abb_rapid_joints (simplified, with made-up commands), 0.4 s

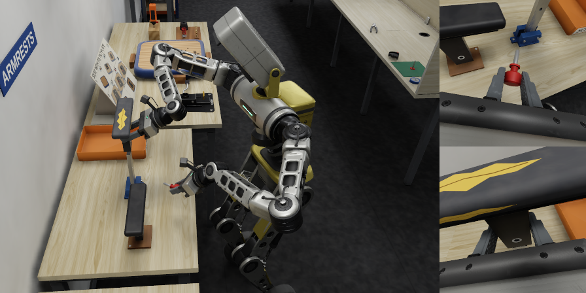R joints 109 31 -109 119 -140 95 109, 525 -146 280, 84 -30 -45, -33 -94 2, 50. L joints 80 55 -96 132 -135 43 43, 413 61 154, 48 -57 -67, -77 -64 0, 26. Torso joints 393. Base. Camera 744 1082 1171, -34 -71 -61, -91 42 2
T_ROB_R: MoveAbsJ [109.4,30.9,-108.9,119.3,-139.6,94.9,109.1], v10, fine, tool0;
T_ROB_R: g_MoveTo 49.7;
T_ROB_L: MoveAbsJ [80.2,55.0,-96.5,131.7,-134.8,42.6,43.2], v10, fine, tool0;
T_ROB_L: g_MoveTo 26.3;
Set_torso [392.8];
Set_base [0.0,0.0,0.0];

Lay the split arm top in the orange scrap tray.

T_ROB_R: MoveAbsJ [113.9,39.6,-107.7,119.1,-129.9,85.6,89.5], v100, fine, tool0;
T_ROB_R: g_MoveTo 39.5;
T_ROB_L: MoveAbsJ [80.2,55.0,-96.5,131.7,-134.9,42.6,43.2], v10, fine, tool0;
T_ROB_L: g_MoveTo 0.0;
Set_base [-0.1,0.0,0.0];
